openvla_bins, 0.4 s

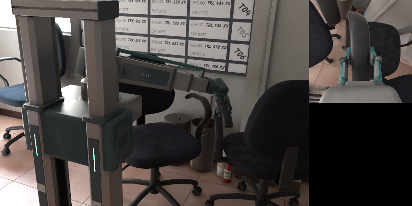R 375 52 1686, 29 55 78, 94 -32 -12, 44. Base. Camera 1282, 1 -94 -34

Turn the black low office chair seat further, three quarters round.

139 148 73 127 73 108 89 128 128 128
